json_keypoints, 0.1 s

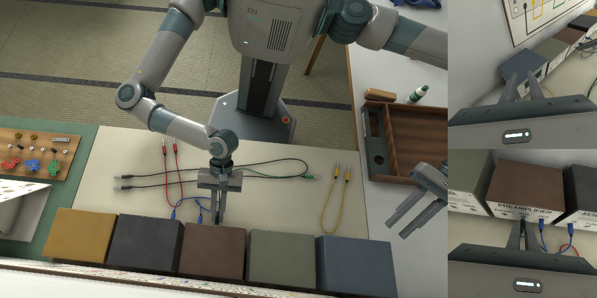R 723 17 53, 63 13 -77, 20 -98 0, 13. L 641 471 225, 74 -35 -57, -43 -90 0, 28. Camera 865 76 925, -39 -12 -91, -30 95 1
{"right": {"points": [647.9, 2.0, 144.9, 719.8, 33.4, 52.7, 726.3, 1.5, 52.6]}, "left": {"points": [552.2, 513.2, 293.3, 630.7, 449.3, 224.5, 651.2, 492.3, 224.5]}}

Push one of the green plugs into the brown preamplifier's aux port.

{"right": {"points": [665.3, 4.6, 143.7, 740.8, 30.6, 53.6, 744.9, 10.8, 53.5]}, "left": {"points": [552.8, 513.1, 292.7, 631.2, 449.2, 223.8, 651.7, 492.2, 223.8]}}
